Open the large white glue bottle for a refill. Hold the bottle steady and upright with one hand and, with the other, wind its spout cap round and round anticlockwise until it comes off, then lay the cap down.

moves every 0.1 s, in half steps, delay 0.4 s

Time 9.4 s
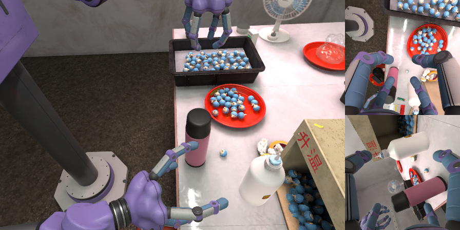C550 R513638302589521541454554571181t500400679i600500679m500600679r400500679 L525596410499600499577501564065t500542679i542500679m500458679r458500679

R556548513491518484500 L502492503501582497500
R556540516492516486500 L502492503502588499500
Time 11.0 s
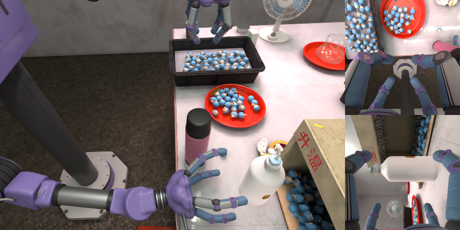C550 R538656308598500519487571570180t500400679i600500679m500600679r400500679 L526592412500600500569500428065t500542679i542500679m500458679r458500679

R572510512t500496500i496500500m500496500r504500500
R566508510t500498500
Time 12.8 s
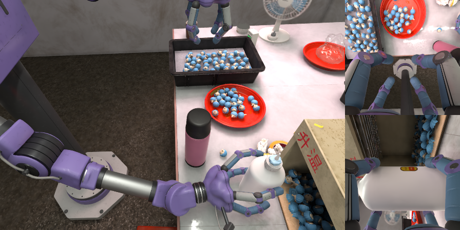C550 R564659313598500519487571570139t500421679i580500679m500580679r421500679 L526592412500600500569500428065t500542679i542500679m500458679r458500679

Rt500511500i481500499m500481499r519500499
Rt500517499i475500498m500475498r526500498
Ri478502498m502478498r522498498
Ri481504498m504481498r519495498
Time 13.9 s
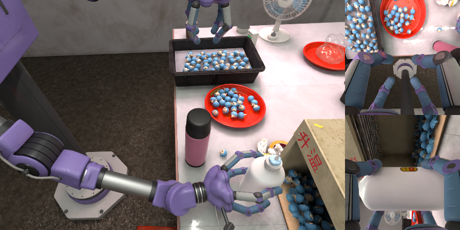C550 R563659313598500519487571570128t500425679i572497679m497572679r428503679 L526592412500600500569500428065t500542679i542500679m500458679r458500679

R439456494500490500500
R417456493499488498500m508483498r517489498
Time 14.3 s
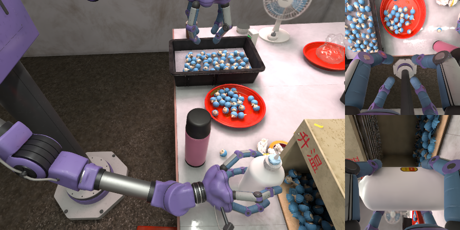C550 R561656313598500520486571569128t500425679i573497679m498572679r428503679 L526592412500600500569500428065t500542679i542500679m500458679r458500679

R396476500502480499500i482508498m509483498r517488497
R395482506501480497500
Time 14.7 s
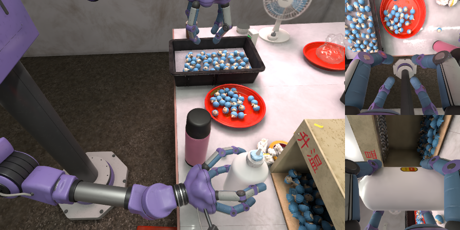C550 R540647311596501530478571568128t500425679i573498679m498572679r428502679 L526592412500600500569500428065t500542679i542500679m500458679r458500679

R398492524500476500500
R402496534502476499500i482509498r517486498
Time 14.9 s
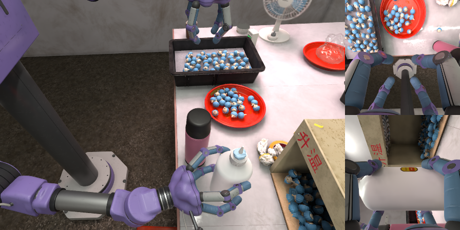C550 R529645312593501536474571566128t500425679i573498679m498572679r429502679 L526592412500600500569500428065t500542679i542500679m500458679r458500679

R409498546501476497500
R417500560501476497500
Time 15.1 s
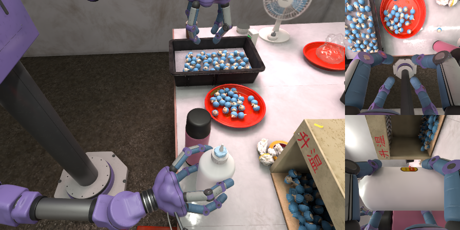C550 R517644314591501543470571564128t500425679i573498679m498572679r429502679 L526592412500600500569500428065t500542679i542500679m500458679r458500679

R428500572502476499500
R443500584502476499500i482510498m511483498r517486497
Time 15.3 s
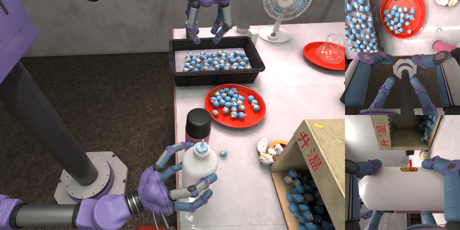C550 R506644317587501550464570561128t500425679i573498679m498572679r429502679 L526592412500600500569500428065t500542679i542500679m500458679r458500679

R455500593500478500500
R467500598500478500500
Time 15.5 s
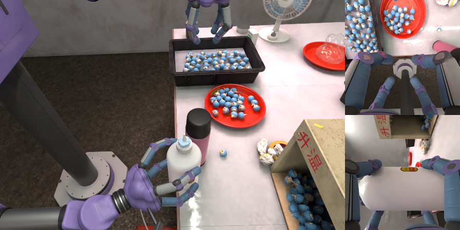C550 R497644324582500557460571558128t500425679i573498679m498572679r428502679 L526592412500600500569500428065t500542679i542500679m500458679r458500679

R477500599500478500500
R488500602500480500500m512483498
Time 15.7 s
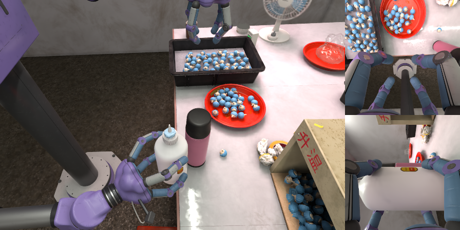C550 R490644333578500563455571555128t500425679i573498679m498572679r429502679 L526592412500600500569500428065t500542679i542500679m500458679r458500679

R494500605500480500500
R500500607500480500500
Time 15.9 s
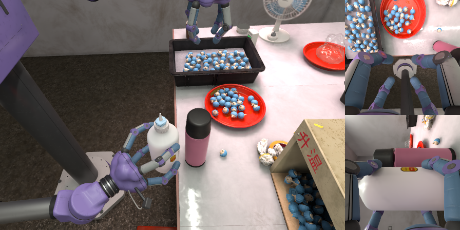C550 R487644341574500567452571552128t500425679i573498679m498572679r429502679 L526592412500600500569500428065t500542679i542500679m500458679r458500679

R504500606500482500500
R508502606500482500500i481511498m513483498
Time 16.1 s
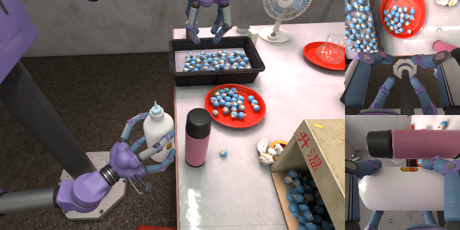C550 R484644352569500572449571549128t500425679i573498679m498572679r429502679 L526592412500600500569500428065t500542679i542500679m500458679r458500679

R513500606500482500500
R522498605500482500500
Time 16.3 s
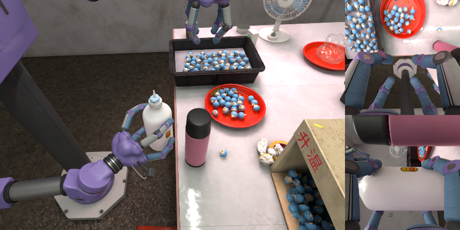C550 R483644363564500577446571545128t500425679i573498679m498572679r429502679 L526592412500600500569500428065t500542679i542500679m500458679r458500679

R530500603500482500500
R545498597500484500500
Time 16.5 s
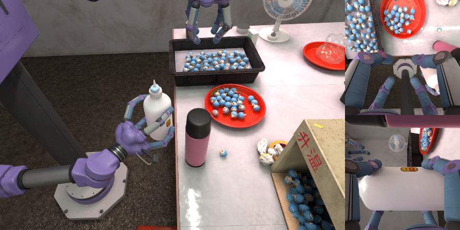C550 R483644375559500580443571542128t500425679i573498679m498572679r429502679 L526592412500600500569500428065t500542679i542500679m500458679r458500679

R559494590500486500500i481512497m514483497r516486497
R575490574
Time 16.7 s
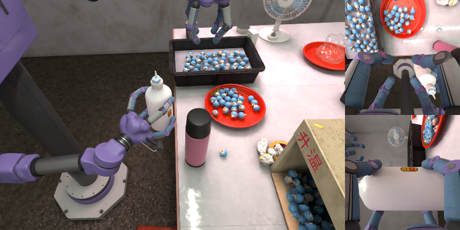C550 R485644389553500585440571538128t500425679i573498679m498572679r429502679 L526592412500600500569500428065t500542679i542500679m500458679r458500679

R589488554
R599486531500506500500
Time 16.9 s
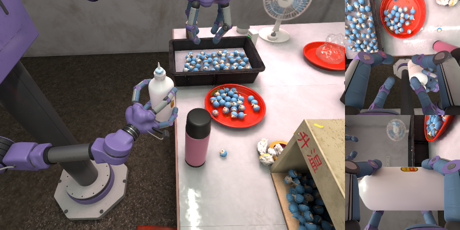C550 R489644399548500588438571534128t500425679i573498679m499572679r429502679 L526592412500600500569500428065t500542679i542500679m500458679r458500679

R601486515500514500500
R591484505500518500500
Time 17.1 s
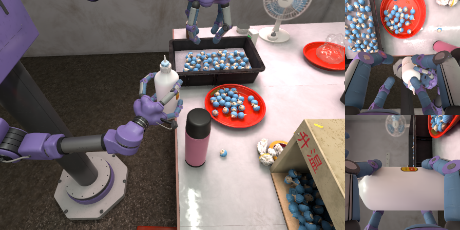C550 R494644406546499589437571533128t500425679i573498679m499572679r429502679 L526592412500600500569500428065t500542679i542500679m500458679r458500679

R577484501498520501500
R556488500498518501500
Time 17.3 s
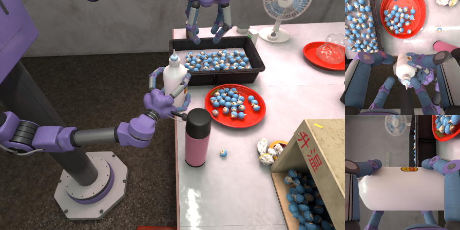C550 R504643411545499589437571532128t500425679i573498679m499572679r429502679 L526592412500600500569500428065t500542679i542500679m500458679r458500679

R535492500500514500500
R517496502i480513497
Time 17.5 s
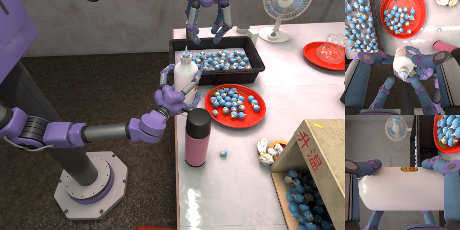C550 R517641412552499586440571537128t500425679i573498679m499572679r429502679 L526592412500600500569500428065t500542679i542500679m500458679r458500679

hold
hold
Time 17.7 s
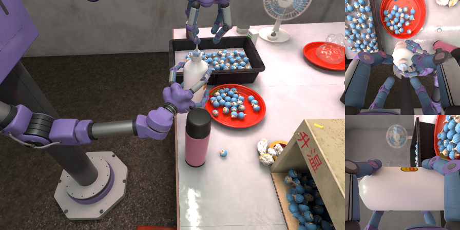C550 R522640412556500583441571539128t500425679i573498679m499572679r429502679 L526592412500600500569500428065t500542679i542500679m500458679r458500679

R500498500
L500502500i499500500m500501500r501500500
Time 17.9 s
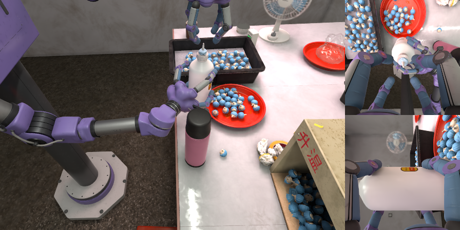C550 R525640411559500580443571542128t500425679i573498679m499572679r429502679 L526592412500600500569500428065t500542679i542500679m500458679r458500679

L500512500t500496498i494500498m500506498r506500498
L500528500t500495500i496500500m500504500r504500500
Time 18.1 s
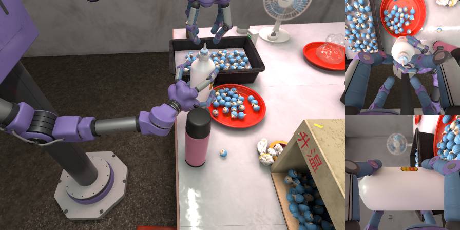C550 R525640412560500580443571542128t500425679i573498679m499572679r429502679 L526592412500600500569500428065t500542679i542500679m500458679r458500679

Ri481514497r515486498 L501546497i496500500m500504500r504500500
L501558497t500498501i497500501m500503501r503500501
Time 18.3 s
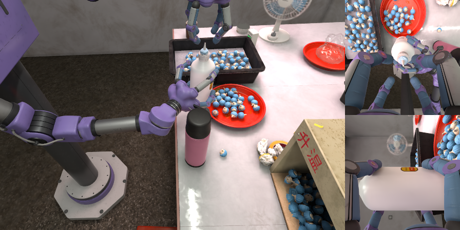C550 R525639412560500580443571542128t500425679i573498679m499572679r429502679 L526592412500600500569500428065t500542679i542500679m500458679r458500679

L499558498t500499499i497500499m500503499r503500499
L499552498t500492497i489500496m500511496r511500496
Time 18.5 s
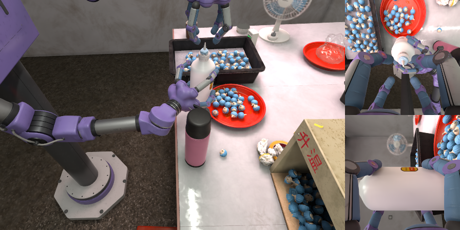C550 R525639412560500580443571542128t500425679i573498679m499572679r429502679 L526594412500600500569500428060t500540678i539500678m500461678r461500678

L500538500t500497499i496500499m500504499r504500499
L500524500t500493498i490500497m500510497r510500497
